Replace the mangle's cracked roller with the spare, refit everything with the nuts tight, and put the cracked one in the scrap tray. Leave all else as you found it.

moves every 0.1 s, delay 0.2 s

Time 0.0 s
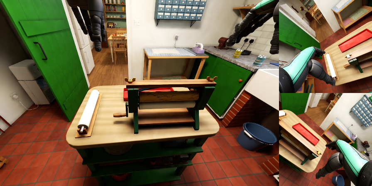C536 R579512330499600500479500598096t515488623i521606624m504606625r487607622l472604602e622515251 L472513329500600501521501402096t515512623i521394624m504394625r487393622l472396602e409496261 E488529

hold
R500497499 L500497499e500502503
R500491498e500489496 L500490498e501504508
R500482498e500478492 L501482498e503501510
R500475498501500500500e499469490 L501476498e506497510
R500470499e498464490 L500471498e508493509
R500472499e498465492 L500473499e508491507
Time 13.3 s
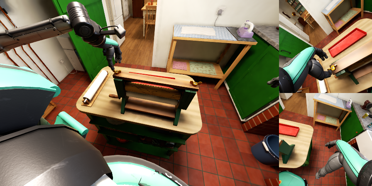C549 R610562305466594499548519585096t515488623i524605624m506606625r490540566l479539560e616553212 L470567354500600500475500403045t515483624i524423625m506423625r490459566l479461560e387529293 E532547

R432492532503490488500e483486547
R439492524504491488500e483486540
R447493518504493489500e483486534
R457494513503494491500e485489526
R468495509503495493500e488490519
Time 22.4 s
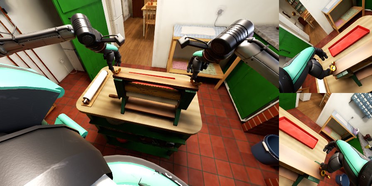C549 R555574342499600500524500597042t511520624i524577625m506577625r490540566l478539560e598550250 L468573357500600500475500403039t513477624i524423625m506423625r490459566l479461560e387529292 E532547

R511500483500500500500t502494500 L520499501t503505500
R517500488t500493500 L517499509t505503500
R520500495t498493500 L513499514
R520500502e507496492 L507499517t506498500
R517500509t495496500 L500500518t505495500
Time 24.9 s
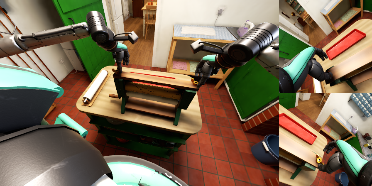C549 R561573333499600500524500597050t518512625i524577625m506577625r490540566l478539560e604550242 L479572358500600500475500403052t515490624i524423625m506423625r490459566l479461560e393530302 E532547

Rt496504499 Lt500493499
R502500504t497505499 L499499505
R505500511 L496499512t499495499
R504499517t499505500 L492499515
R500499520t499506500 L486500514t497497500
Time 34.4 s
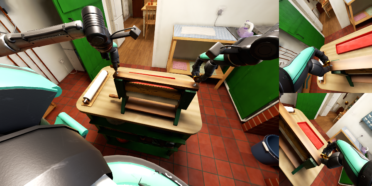C549 R556567329499600505486494599011t515536624i524561625m506564625r490543556l478542551e608549237 L472566350499600505513505401010t515467624i524444625m506439625r490458557l478459552e392530301 E532547

hold
R505500498500504500500 L499500502500504500500
R512500496500509500500 L499501506500509500500
R522500492500516500500 L498502510500517500500
R528501489499521500500 L497503512500522500500
R529506488499522500500 L495504515500526500500
R525515490499519500500 L495504516500528499500t501493498m500504499e490502481
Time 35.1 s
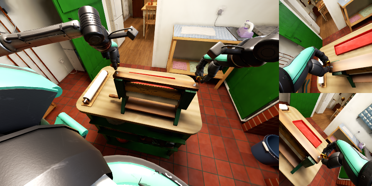C549 R560567327500600506497494600011t515536624i524561625m506564625r490543556l478542551e609549235 L471567352500600505501505400010t515467624i524444625m506439625r490458558l478459552e390529298 E532547

R516530495500512499500 L496504517500529499500t501492498
R507543499500505499500e501513488 L496503517500530499500t501491498i499504499m500505498r500500499l501500499
R501553500 L495505517500529500500
R500556500 L496504518500529500500t501492498
R500557500500500500500 L496503517501529499500r500499499
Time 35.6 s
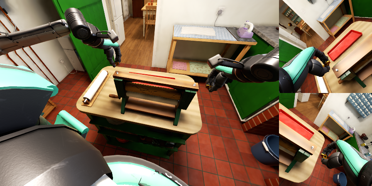C549 R570576324501600505523495597011t515536624i524561625m506564625r490543556l478542551e611553228 L470569359501600504459505409010t515467624i524444625m506439626r490458558l478459552e386530290 E532547

R500557500 L497503517501529499500
R500557500 L496504517501529499500
R500556500e493518495 L496506517500529500500
R500555500e492517496 L496508517500529500500
R500553500e491517498 L497511516501529500500
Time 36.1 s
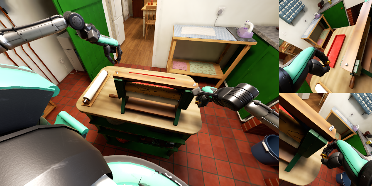C549 R570607324501600504523495597011t515536624i524561625m506564625r490543556l478542551e609564224 L468571369504600503417505444010t515467624i524445626m506439625r490457556l479459551e388530294 E532547

R500544500e491515498 L497516516501528500500
R500534500e493512499 L496524514501526500500
R499523500e494508500 L497536510501519500500
R500516500 L498549506500511501500
R500508500 L499556502500505501500
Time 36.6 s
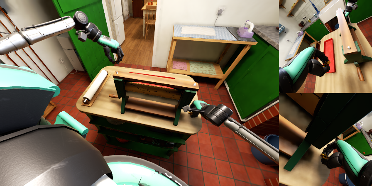C549 R570631324501600504523495597011t515536624i524561625m506564625r490543556l478542551e605571222 L466578377505600501401505489010t515467624i524445626m506439625r490457556l479459551e396531306 E532547

L499558500t501493498i499503499m500504499
L500558499501500500500t501492498
L500558500i499504498m500504498
L500557501m500505498
L500554500l500500499
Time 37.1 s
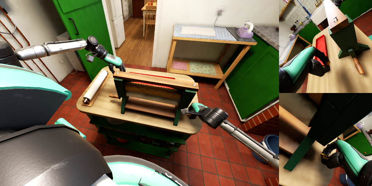C549 R570635324501600505523495597011t515537624i524561625m506564625r490543556l478542551e604573223 L466605378505600500400505500010t515467624i524444626m506439626r490457556l479459551e401536311 E532547

L500544500e512512508
L500534500e512509509
L500523501e509507506
L500516500t501493498i500502499m500504498
L500509500t501494499i500502500m500503499r500501501l500500501
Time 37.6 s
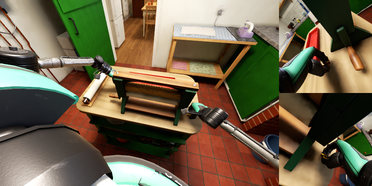C549 R570635324501600505523495597011t515537624i524561625m506564625r490543556l478542551e604573222 L466630378505600500400505500010t515467624i524445625m506439626r490457556l478459551e407543316 E532547

Rt501505498i499497499 Lt500495499i500501500
Rt500502500i500499500m500499500 Lt500498500m500501500r500500501
Rt500499500i500501500m500501500 Lt500501500i499500500m500500499r500499499l500500499
Rt500498500i500501500m500501500 Lt500502500i499499500m500499500
Rt500497500i500502500m500502500 Lt500502500i500498500m500498500
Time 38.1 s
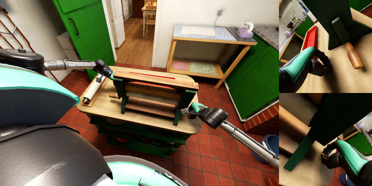C549 R570635324501600505523495597011t515536624i524561626m506564625r490543556l478542551e604573223 L466634378505600501400505499010t515467624i524444626m506439626r490458557l478459551e409545317 E532547

R500502499t500496501i500502500m500502500 Lt499503500i500498499m500498500
Rt500491501i500506500m500506500r500499501l500499501 Lt499507500i500492499m500495499r500501501l501500501
Rt500485501i500507500m500507500r500499504l500500503 Lt499513500i500488500m500492500r500500503l501501503
Rt500483501m500505500l501498505 Lt499514500m500494500r500501505l501502506
Rt500483501m500501500r500499507l501499503 Lt500513500r500503505l500501504
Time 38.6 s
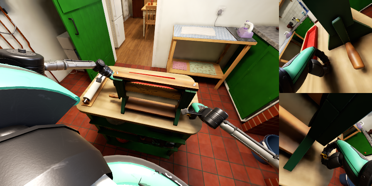C549 R570635324501600505523495597016t515536623i524565626m506568625r490542556l478542551e604573222 L466634378505600501400505499015t515468624i524441625m506436626r490457556l478459551e409545317 E532547

Rt500486501m500498500l501498505 Lt500509500i500498500r500502505
Rr500499505 Lr500501504l500500502
Rt499491501r500500502
Rr500500502l500500502 Lt501503501r500500502
Rt499494501r500500501 Lt501502501r500500502l500500502
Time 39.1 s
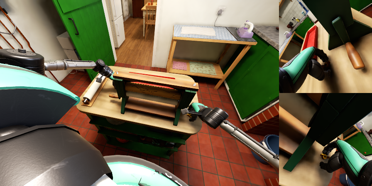C549 R570635324501600505523495597035t515521624i524570626m506571625r490541564l479539558e604573222 L466634378505600501400505499036t515481623i524430625m506430626r490460563l478460556e409545317 E532547

Rt499495501 Lt501501501
Rt499497501 Lt501500501
Lt501499501l501500501
R500499499t500499500 L500496500t501508501i500492500m500492500
R501492499499500500500t500499500 L500488500t501514500i500488500m500488500
R501479500t499500500 L500472500t500511500
R501464500499500500500t500504500 L500457499t499502499
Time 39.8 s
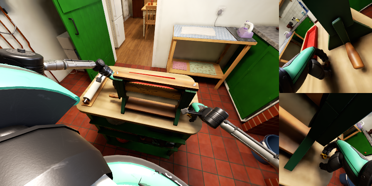C549 R570635324501600505523495597036t515519625i524570626m506571625r490540566l478539560e604572223 L465634378504600501400504499039t515482625i524428625m506428626r490459566l479460559e409544317 E532547

R501455499498498499500t500505500 L500446499
R503450499497495496500e511477507 L500441499
R505451499495490491500t500505500i500493500m500495500 L500439500
R507454498494484485500t500506500 L501439501t500499500
R508460497493480481500t500506500i500493500m500495500 L503440499499499500500
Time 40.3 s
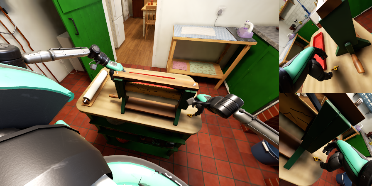C549 R571615324505600501519498598033t515523625i524570626m506571625r490540566l478539560e607566224 L465610378504600501400505499056t515489624i524418625m506418626r490459566l479460559e402538312 E532547

R508465496493478480500t500506500m500495500 L506440496499497500500
R508471496494478480500t500504499i499497499m500498499r500500499l501500499 L512443490499491500500
R509476496494478480500t501508498i499496499m500496499r500500497l501500497 L521448484499484500500
R509479495494478480500t500501500i500500499m500499500r500499500l501500500 L530458477499478501500
R508481495494478480500i500501500r500500501l500500501 L536470472499474501500
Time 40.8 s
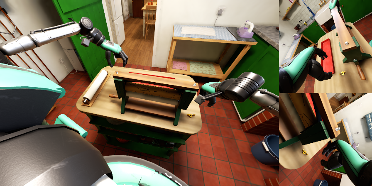C549 R577597322537593498485508599016t515531624i524562625m506563625r490540566l479539559e611554228 L469580376504600501400504491056t515489624i524418625m506418626r490459566l479460559e397532307 E532547

R508484495494478479500e505481500 L539482469499471501500
R508485495494477479500 L540490469499470500500
R508486494495477480500 L540495469498469500500
R507488493495478480500 L540499469498469501500
R507489493495478480500 L540499469499470501500
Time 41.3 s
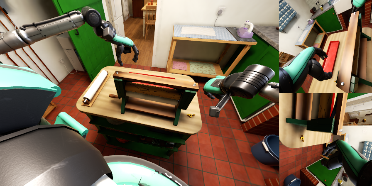C549 R582588320567574510455529584016t515532625i524562625m506563625r490540566l479539560e613545229 L487569361502600502415503447056t515489624i524418625m506418626r490459566l479460559e394530303 E532547

R507490493494478480500e502494495 L540498469500470501500e531498532
R506491493494478480500e505488491 L539497470500470500500e540495537
R506492492494478480500 L538497471500471501500
R506492492495477480500 L532498475499475501500
R506494491495477481500 L524499481499481501500
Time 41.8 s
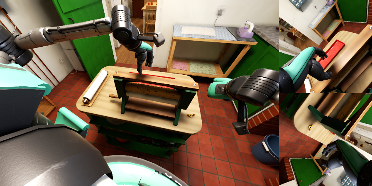C549 R586581317580549534441555560016t515532625i524562625m506563625r490540566l479539560e616540225 L506568346501600501453501412056t515489624i524418625m506418626r490459566l479460559e406530316 E532547

R506495491495477481500 L514499489500488500500
R505495491494477480500
R505495492494478480500
R505495492495478480500 L499500500
R506495492495477480500
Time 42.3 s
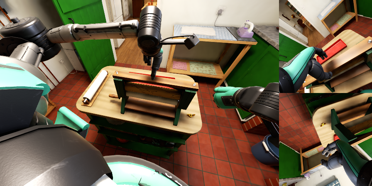C549 R589578314574527562446579530016t515532625i524562625m506563625r490540566l479539560e618535217 L514567339500600501475501403056t515489624i524418625m506418626r490459566l479460559e423529327 E532547

R506496491494477480500
R506497491494477481500
R506497492495477481500e501493475
R506497493495478481500e500493477
R505496493495479481500e500495477
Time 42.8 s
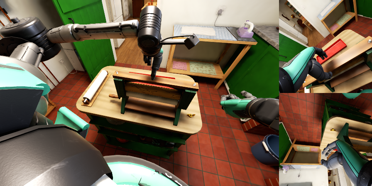C549 R590575311553513584467594507016t515532625i524562625m506563625r490540566l479539560e620532205 L515567339500600500474500403056t515489624i524418625m506418626r490459566l479460559e423529327 E532547

R505497494495482484500e499497481
R504498496497487489500e499496486
R502498498498492493500e499498493
hold
hold
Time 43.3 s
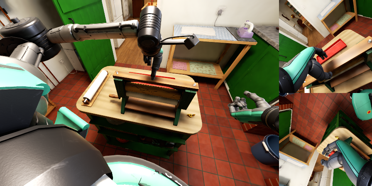C549 R592574308526508596495600493016t515532625i524562625m506563625r490540566l479539560e620530195 L515567339500600500474500403056t515489624i524418625m506418626r490459566l479460559e423529327 E532547

hold
L500506500
L500513501
L500520501
L500521501
L500520500
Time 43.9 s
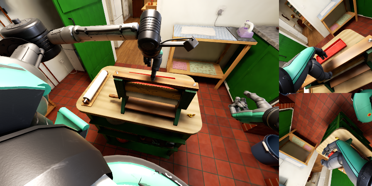C549 R592574308523508597498600492016t515532625i524562625m506563625r490540566l479539560e620530194 L515570339500600500474500403056t515489624i524418625m506418626r490459566l479460559e423530327 E532547

L500515500
L500508500
hold
hold
Lt500497500i500503500m500503500
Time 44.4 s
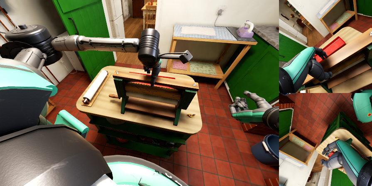C549 R592574308524508597498600492016t515532625i524562625m506563625r490540566l479539560e620530194 L515578339500600500474500403056t515489624i524418625m506418626r490459566l479460559e423533326 E532547

Lt500495500i500505500m500505500
L500500500t500495500i500505500m500505500
Lt500495500i500505500m500506500
Lt500496500i500505500m500506500
Lt500496500i500505500m500506500
Lt500496500i500505500m500506500
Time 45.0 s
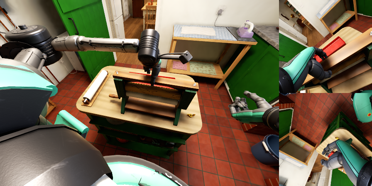C549 R592574308524508597498600492016t515532625i524562625m506563625r490540566l479539560e620530194 L515578339500600500474500403045t515484624i524423625m506423626r490459566l479460559e423533326 E532547

Lt500496500i500505500m500501500
Lt500499500i500501500m500502499
Lt501486497i499506498m500507497r500500498l500500499
Lt502473493i498513497m499514495r500500497l500500497
Lt503465488i498517495m499518493
Lr500500497
L499494500t504465488i498518495m499518493r500500497l501499498
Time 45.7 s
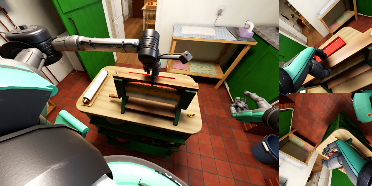C549 R592574308524508597498600492016t515532625i524562625m506563625r490540566l479539560e620530194 L515578339500600500474500403035t515479624i524429625m507429625r490459565l479460558e423533326 E532547

L499489500l501499498
L500484500r500500497l501499498e501490500
L500483500r500500497l500500498e502489500
L500482500e502491500
R500500499 L500484499r500499497l500500498e502497501
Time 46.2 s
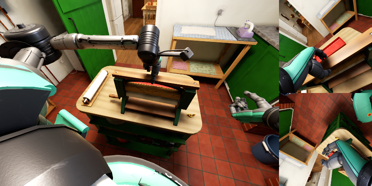C549 R592574308524509597498600492016t515532625i524562625m506563625r490540566l479539560e620530194 L514575339500600500474500403034t515478624i523429625m506429625r490459561l479459555e423531326 E532547

L500489499e502499501
Re500501500 Le501499500
Lt503465488m500518494r499499499l500499499
hold
hold
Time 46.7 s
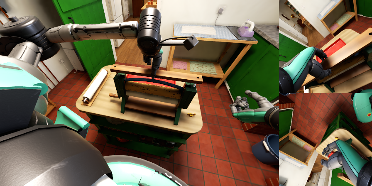C549 R592573308524509597498600492016t515532625i524562625m506563625r490540566l479539560e620529194 L514568339500600500474500403034t515478624i523429625m505430625r491459557l479459552e423528326 E532547

Lr500499499
hold
L501499500499500501500
L503499500499499503500
L503497499499499504500
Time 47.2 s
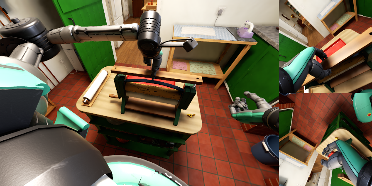C549 R592574308524509597498600492016t515532625i524562625m506563625r490540566l479539560e620530194 L514569339500600500474500403034t515479624i523430625m506430626r490458556l478458551e423529327 E532547

L503493499499500503500
L502492500499500502500
hold
hold
hold
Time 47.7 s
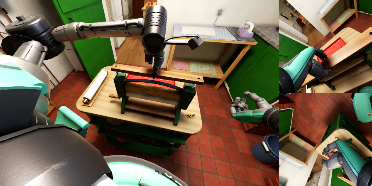C549 R592574308524508597498600492016t515532625i524562625m506563625r490540566l479539560e620530194 L516567339495600498475497403034t515479624i523430625m506430626r490457556l478458551e427528328 E532547

hold
hold
R493500501 L493499503500505500500
R484501502 L484499508500510499500t502465487
R471502503 L471499516500517499500
R462503505 L461500521499523499500
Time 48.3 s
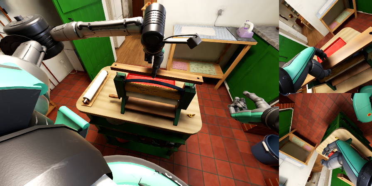C549 R590574308524509597498600492016t515532625i524562625m506563625r490540566l479539560e619530195 L514567340495600499471497404034t515479624i523430625m506430626r490457556l478458551e425528328 E532547

R454504505 L454500525499527499500
R451505506 L453499526499529499500
R450505506 L453499526500530499500
R451505507e486503556 L453499526500530499500
R451505507 L453499526500530499500
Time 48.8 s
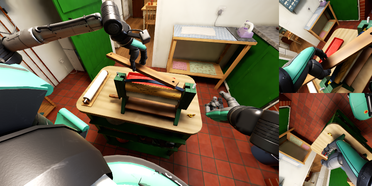C549 R570576311524508597498600492016t515532625i524562625m506563625r490540566l479539560e619531213 L494567351495600499434496425034t514478624i523429625m506429626r490457556l478458551e401530312 E532547

R451505509 L453499526500530500500
R451504510 L453499526500530500500
R451504511 L453501526500530499500
R452505511 L453505526500531499500
R452505512500500501500 L454511525500530500500
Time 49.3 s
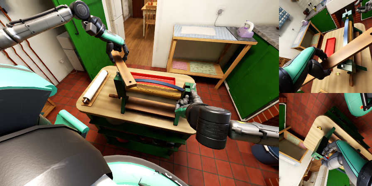C549 R545578315524508597498600492016t515532625i524562625m506563625r490540566l479539560e609533240 L471567365496600501406497467034t514478624i523429625m506429626r490457556l478458551e391530299 E532547

R452504512 L457522523500529500500
R452504512 L461533521501526500500
R454505511 L470545516501519500500
R458504510 L479552511501513501500
R468503507 L489557505500507501500
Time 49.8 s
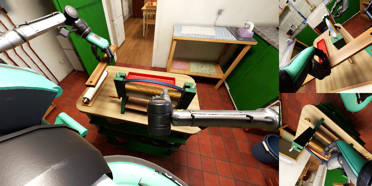C549 R521581321524508597498600492016t515532625i524562625m506563625r490540566l479539560e589538261 L449578377498600503401498514034t514478624i523429625m506429626r490457556l478458551e395531305 E532547

R479501504e481509508 L495558502e509506508
R490500502e492509502 L499558500
Re497505500 L500557499
R501500500 L500558498501501501500
L500556499
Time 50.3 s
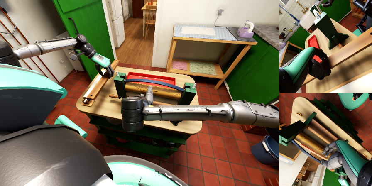C549 R508582324524508597498600492016t515532625i524562625m506563625r490540566l479539560e575543268 L445607379498600502403498523034t514478624i523429625m506429626r490457556l478458551e400535311 E532547

L500547500
L500536500
L500524500
L500516499
L500508499
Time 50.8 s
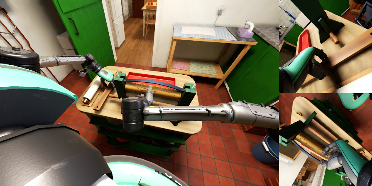C549 R508582324524508597498600492016t515532625i524562625m506563625r490540566l479539560e575543268 L445632379498600502403497523034t514478624i523429625m506429626r490457556l478458551e407543316 E532547

hold
hold
hold
R502500506e501507498 L500502500t503473492i499513497m500514495
R505500513e501512497 Lt501491498i500505499m500505498
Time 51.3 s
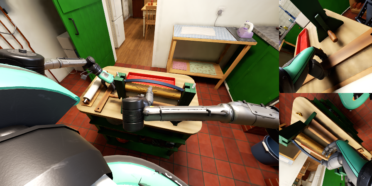C549 R508582324524508597498600492016t515532625i524562625m506563625r490540566l479539560e575543268 L445635379498600503403498523034t514478624i523430625m506430626r490457556l478458551e409545317 E532547

R507501520500501500500e502511497 Lt500501500i500499500m500499500
R508501523 Lt500501500i500498500
R507500522 Lt500501500i500497500m500497500
R505500519 L500500499i500496500m500497500
R504500516e499503500 L500493499t500504499i500492500m500493500r500501501l500501501
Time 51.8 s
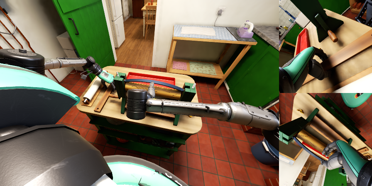C549 R511582331525508597497600492016t515532625i524562625m506563625r490540566l479539560e576547267 L445635379498600503403498523038t514482624i523430625m506429625r490457556l478458551e409545317 E532547

R503500513t500503500i500498500m500497500e499506499 L501482500500499500500t501509499i500485500m500487500r500503503l500502504
R502500507t500505500i500496500m500495500e500505499 L500467500500497500500t501508500i500490501m500491500r500502506l500501503
Rt500506500i500496500e500502499 L500456497500494500500t501504501i500496501l501501506
Rt500505500i500495500m500495500 L499454494500485500500t500500501r500500503
Rt500505500i500495500m500495500 L499456491500477499500i500502500m500501500r500500502l501501504
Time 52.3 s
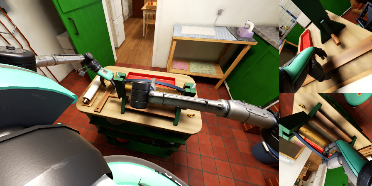C549 R513582338525508597498600492009t515535625i524559625m506559625r490540566l479539560e576548266 L445626379498600503402497521059t515490624i524416625m506417625r490460560l478460554e406542315 E532547

Rt500505500i500499500m500499500 L499462489499472499500r500500502l500500502
Rt500503500i500498500m500498499 L499465489499471499500r500500502
Rt500504498i499497499m500496498r500500499l500500499 L499467490500470499500r500500502l500500501
R500498500t501507497i499494498m500494497r500500497l501500497 L499467490500470499500r500500502
R500494500t501509496i498493497m500493497 L499467489499471499500e484492469
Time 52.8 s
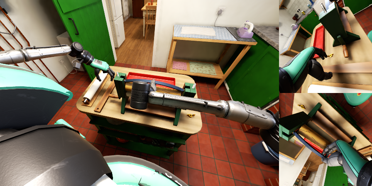C549 R513583338524508597498600492002t515540625i524557626m506558626r490540566l479539560e576548266 L445607375498600502401498484056t515489625i523418626m506418625r490460564l479461559e392533300 E532547

R500487499r500500497 L499467489499471499500
R500480499i499494498r500500497l501500497 L499466490500470499500
R501474499 L499466490499470499500
R501470500r500500497 L499467489499470499500
R500468500r500500497l500500498 L499467489499471499500
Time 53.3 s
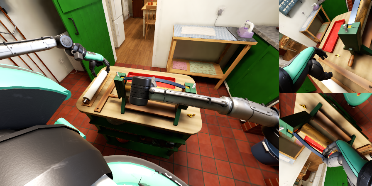C549 R513577338524508597498600492000t515542624i524556625m507557626r490540562l479539556e576546267 L444589369498600501425499434056t515489625i523418626m506418625r490460566l479461560e384527284 E532547

R500471500 L499468490500471499500
R500478500r500501497l500501498 L499469491500473499500e498496489
R500488499 L499475492499478499500e499499494
L499482494499484499500e500500498
R500499500r500501499l500501499 L500491497499491500500
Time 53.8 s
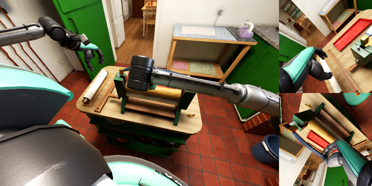C549 R513564338524508597497600492000t515541624i524556626m507557626r490540558l479540553e576541268 L443573364500600501465500406056t515489625i523418626m506418625r490460566l479461560e382522275 E532547

hold
hold
Rm499493497r499501499l500501499
hold
hold
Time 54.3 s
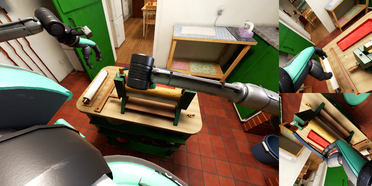C549 R513564338524508597498600492000t515541624i524556626m507557626r490542557l478541551e576540268 L443570363500600500475500403056t515489625i523418626m506418625r490460566l479461560e382522275 E532547

hold
hold
L500500499
hold
hold
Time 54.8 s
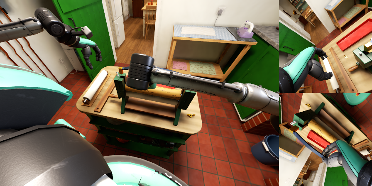C549 R513564338524508597498600492000t515541624i524556626m506556626r490542556l478542551e576540268 L443570363500600500475499403056t515489625i523418626m506418625r490460566l479461560e382522275 E532547

hold
R501491499 L508500497t500505500i500495500m500495500
R503484498500499500500t501507498m500495498r500501500 L518501494
R511484493500498500500t501506498i499495498 L532502489t500504500
R521491488500496500500 L542504486
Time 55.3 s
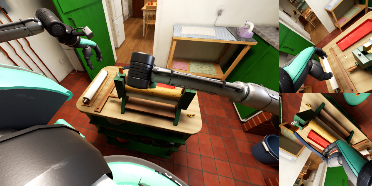C549 R513562338524508597498600492000t515541624i524556626m506556626r490542556l478542551e577540268 L445570362500600500475500403061t515491625i524415626m506416625r490460566l479461560e382522275 E532547

R532502483500494500500 L550504483
R540510480500493500500t501506498 L555504482
R543516477500493500500 L556505482500501500500
R543517476500492499500 L555505482
R542517476500492499500 L554505482
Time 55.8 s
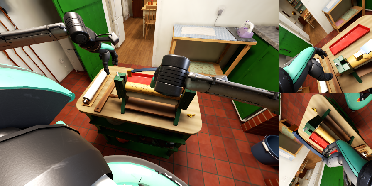C549 R526562331515509598498600492000t515541624i524556625m507556626r490543556l478542551e591540259 L467572355500600500475500403066t515494625i523413626m506413625r490460566l479461560e385524287 E532547

R542516477501492500500 L554505481
R543516477500492500500 L555505481501500501500
R543516477500492500500 L555505481e547521546
R542515477500492500500 L553505482
R539514478500492500500 L549505483500501500500
